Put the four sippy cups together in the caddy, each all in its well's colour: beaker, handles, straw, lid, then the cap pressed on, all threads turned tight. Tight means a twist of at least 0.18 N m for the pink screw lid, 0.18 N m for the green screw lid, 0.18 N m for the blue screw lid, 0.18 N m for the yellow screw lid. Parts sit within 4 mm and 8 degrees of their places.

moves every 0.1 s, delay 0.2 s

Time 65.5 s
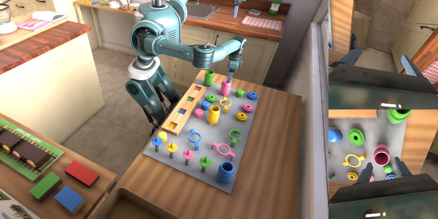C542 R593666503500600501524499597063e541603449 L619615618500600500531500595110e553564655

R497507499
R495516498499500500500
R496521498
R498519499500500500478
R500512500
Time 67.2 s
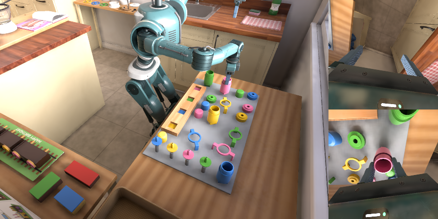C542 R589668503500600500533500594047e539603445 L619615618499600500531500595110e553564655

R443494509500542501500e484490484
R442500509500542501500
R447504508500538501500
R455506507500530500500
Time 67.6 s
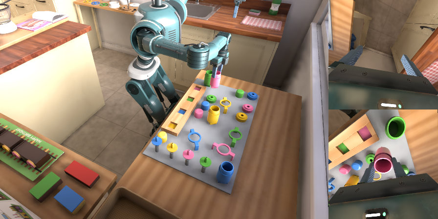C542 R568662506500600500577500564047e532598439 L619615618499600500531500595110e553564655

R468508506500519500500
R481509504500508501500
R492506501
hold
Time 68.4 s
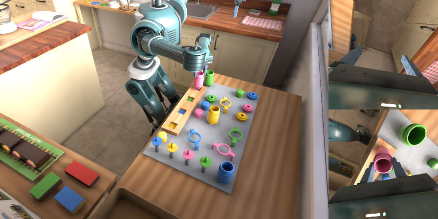C542 R551665508499600500595501531047e530600437 L619615618500600500531500595110e553564655

R500504500
R500508500
R500511500
R500511500
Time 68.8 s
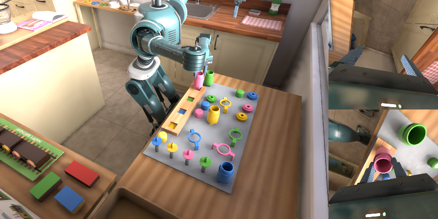C542 R551667508499600500595501531047e530601437 L619615618500600500531500595110e553564655

R500510501
R500508500500500499500
R500505500
hold
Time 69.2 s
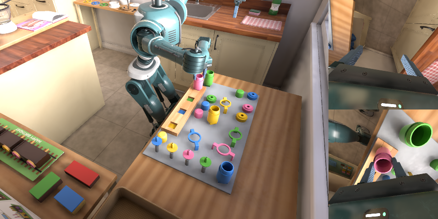C542 R551671508499600500595501531047e531603437 L619615618500600500531500595110e553564655

hold
R500501500500500500515
hold
hold
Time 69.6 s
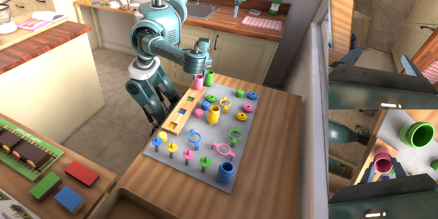C542 R551671508500600500595500531047e531603437 L619615618500600500531500595110e553564655

hold
hold
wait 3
R500493500
R501486501
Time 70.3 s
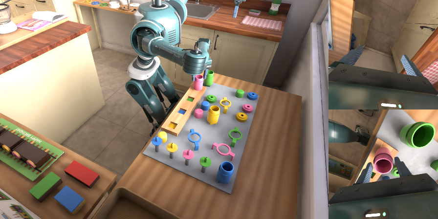C542 R551672508500600500595500531062e531603437 L619615618499600500531500595110e553564655

R506480505
R513478512
R526481524500501500500e522488524
R535488533500502501500e529492533
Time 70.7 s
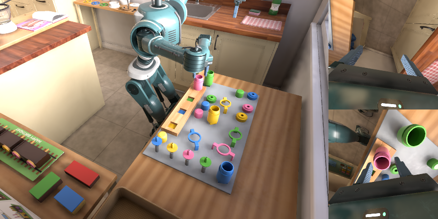C542 R554663511500600500595500531062e532600439 L619615618500600500531500595110e553564655

R537498535501502501500e529498537
R532507530501502500500
R521513519
R510514509
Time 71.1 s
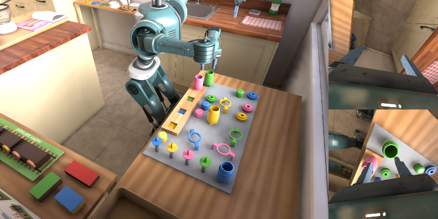C542 R568663525499600500596501528062e543598453 L619615618500600500531500595110e553564655

R503510502
hold
R500500500
hold
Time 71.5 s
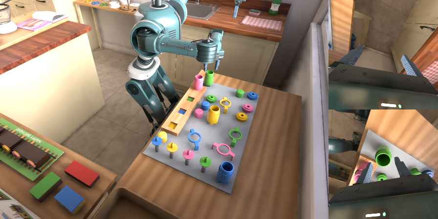C542 R570667526499600500596500528062e545601455 L619615618500600500531500595110e553564655

R500501500
R500508500
R499516500
R499519500
R500518500500500500478
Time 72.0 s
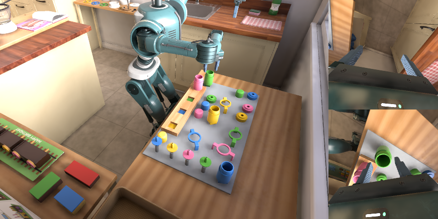C542 R570670526500600500596500528062e546602455 L619615618500600500531500595110e553564655

R501511501
R500505500
hold
hold
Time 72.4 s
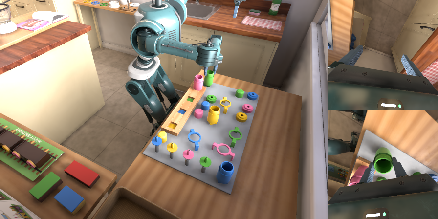C542 R570674526500600501596500528047e546605456 L619615618500600500531500595110e553564655

R500493500
R500483500
R500466498
R499452494
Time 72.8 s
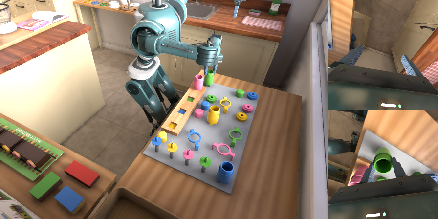C542 R570672526499600500596500528047e546604456 L619615618499600500531500595110e553564655

R497445486500501500500
R494446478
R488453467500502500500
R483464458
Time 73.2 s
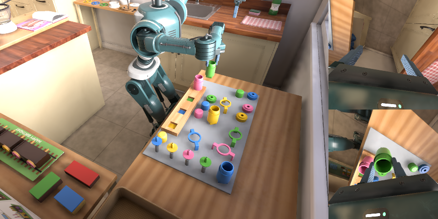C542 R568648519500600501596500527047e541593450 L619615618499600500531501595110e553564655

R476479452500502500500e460491461
R470492450
R463504451499502501500
R460513455
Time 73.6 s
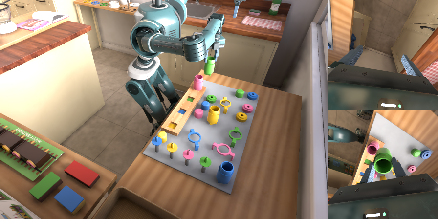C542 R559640502501600501597499524047e525589434 L619615618499600500531501595110e553564655

R459525462499502501500
R462535470
R470543479500501500500
R479546487500501500500
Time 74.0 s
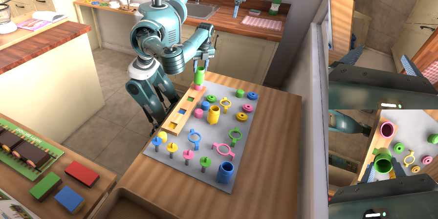C542 R543649486500600500598500522047e504597421 L619615618499600500531501595110e553564655

R489537494e488515496
R496524498e496508498
R499511500e500502500
hold
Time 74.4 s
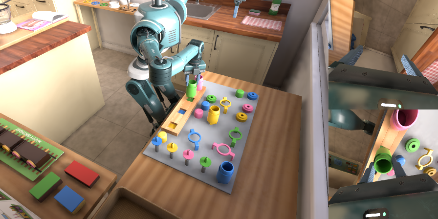C542 R537664482500600500598500521047e497604419 L619615618500600500531500595110e553563655

hold
hold
R501504500501501500500
R501508501
R500511501
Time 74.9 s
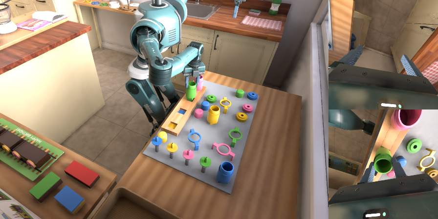C542 R537666482500600501598500521047e497604419 L619615618499600500531500595110e553563655

R500511500
R500510500
R500509500
hold
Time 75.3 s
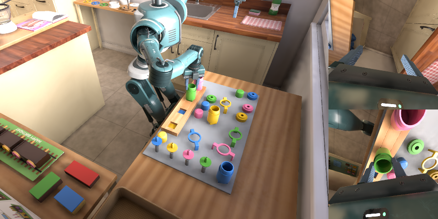C542 R537670483500600501598500520047e497606419 L619615618499600500531500595110e553563655

hold
R500501500
hold
R500501500500500501515
hold
R500501500500500500500
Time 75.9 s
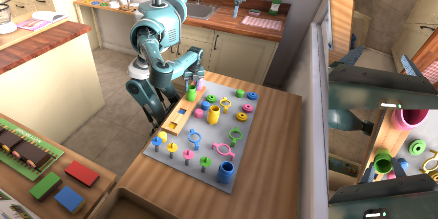C542 R537672483499600501598500520055e497607419 L619615618500600500531500595110e553563655

hold
hold
hold
R500492500
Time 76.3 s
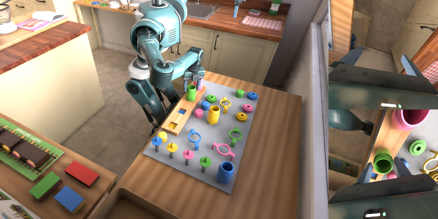C542 R537672483500600501598500520062e498607419 L619615618500600500531500595110e553563655

R501484498
R507480490
R514481479
R523487464500501500500
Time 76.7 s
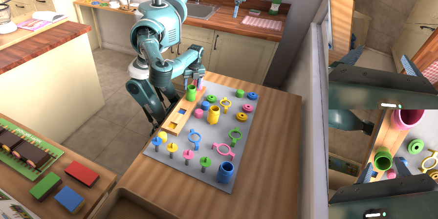C542 R539666480500600501598500520062e496605419 L619615618500600500531500595110e553563655

R530494453500502500500
R534499446500503500500
R535501445499503500500
R534503448499502500500e503497501
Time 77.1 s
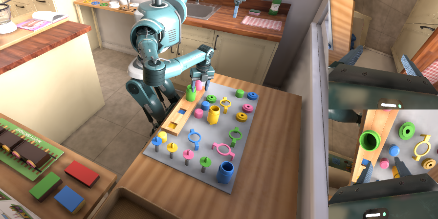C542 R550663464500600502598500518062e490604417 L619615618500600500531500595110e553563655

R531505454499502500500
R522507467
R513509480
R506507491
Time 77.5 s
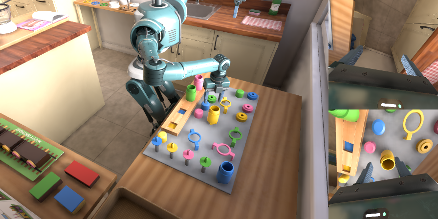C542 R563665445499600501599500515062e492604418 L619615618499600500531500595110e553563655

hold
hold
hold
R500508500
R500516500
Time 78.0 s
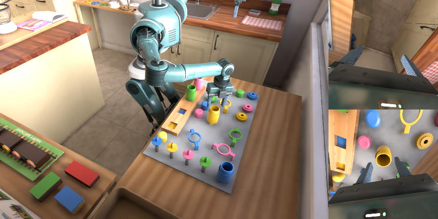C542 R564667443500600501599500515062e493604418 L619615618500600500531500595110e553563655

R500520500
R501518500500500500478
R500511500
R500505500
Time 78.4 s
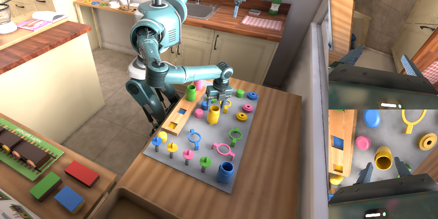C542 R564673443500600500599500515062e494606418 L619615618499600500531500595110e553563655

hold
hold
hold
hold
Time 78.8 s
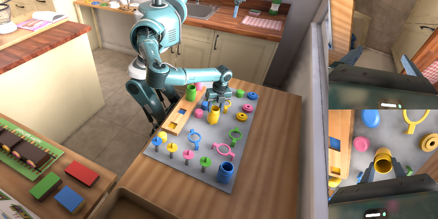C542 R564675443500600501599500515047e494607418 L619615618500600500531500595110e553563655

R499493500500500500504
R498484500500501500500
R491472498500505500500
R480465495500510500500
R463468491500516500500
R450477488500520500500
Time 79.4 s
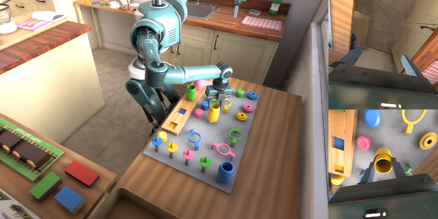C542 R560665442500600500600500508047e489604417 L619615618499600500531500595110e553563655

R443488487500523500500
R441495486500523501500
R439500486501523501500
R440503486501523500500
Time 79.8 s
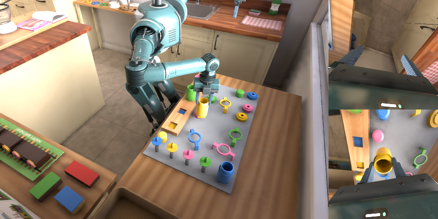C542 R541658437500600500598500481047e465605418 L619615618499600500531501595110e553563655

R445508487500520500500e441507523 Le501500500
R453514489500516501500e453506523
R470517493500509501500e470505517
R485515496500504501500
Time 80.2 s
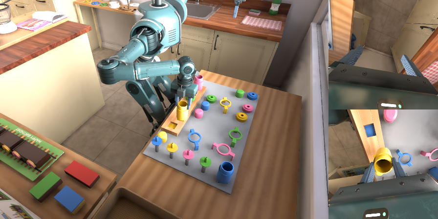C542 R518660432501600501588500453047e440607427 L619615618499600500531501595110e554563655

R496509499
hold
R500500500
hold
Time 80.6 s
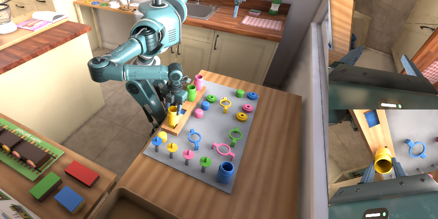C542 R512666430500600501585501447047e437607429 L619615618499600500531500595110e553563655

R500500500
R500504500
R500507500
R500510500500501500500
R500511500
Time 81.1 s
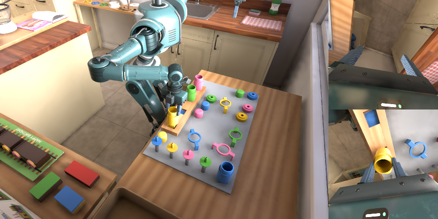C542 R512667430500600501585501447047e436607429 L619615618499600500531500595110e553563655

R500511500
R500508500
R500504500
hold
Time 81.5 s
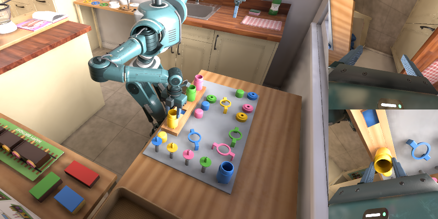C542 R512671430500600501585501447047e437607429 L619615618499600500531500595110e553563655

hold
R500501500500500500515
hold
hold
hold
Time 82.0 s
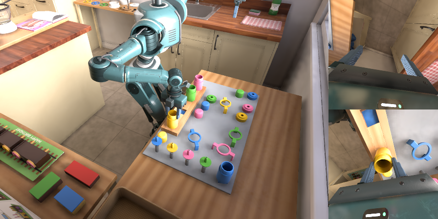C542 R512672430500600501585501447060e437607429 L619615618499600500531500595110e553563655

hold
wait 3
R500491500
R502481499500500500514
R511473497500499500500
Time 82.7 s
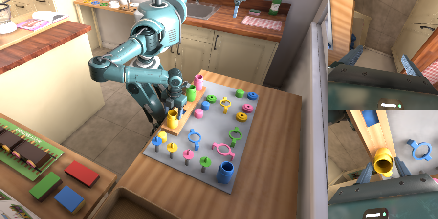C542 R512671430500600501585501447062e437607429 L619615618499600500531500595110e553563655

R524472495
R543483491500498500500
R557498487500496500500
R565510485500495500500
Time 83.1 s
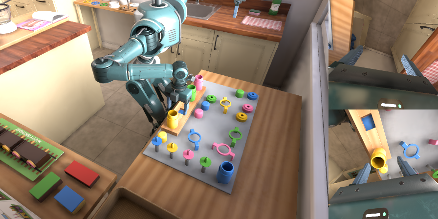C542 R521661428500600501585501448076e446606424 L619615618500600500531500595110e554563655

R566517485500495500500
R565520485499495499500e565497491 Le500500500
R565521485499495499500
R565520484499495499500
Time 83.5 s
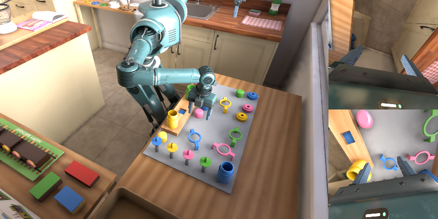C542 R548667422499600501589501454076e473605417 L619615618500600500531500595110e553563655

R564521485500495500500
R562522485499495499500
R557522486499496499500
R540520490
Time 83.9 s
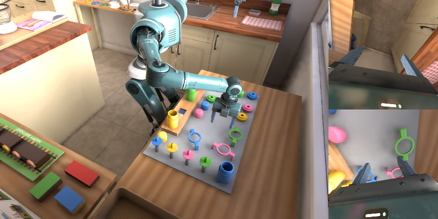C542 R575675416499600501592501460076e501607420 L619615618500600500531500595110e553563655

R524516494
R510510496
hold
hold
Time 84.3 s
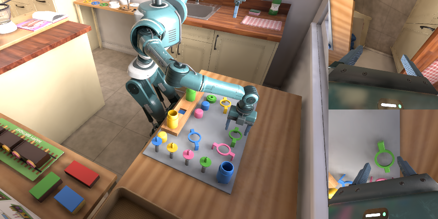C542 R587681414500600501592500462076e514611425 L619615618500600500531500595110e553563655

R499500499
hold
hold
R500500499
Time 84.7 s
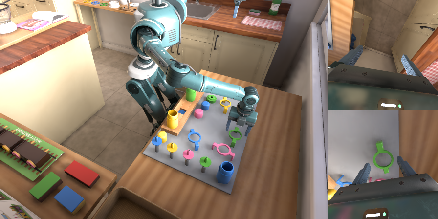C542 R587681413500600500592500462076e514611425 L619615618499600500531500595110e553563655

hold
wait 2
R500507500
R500514500500499500500
R499518500
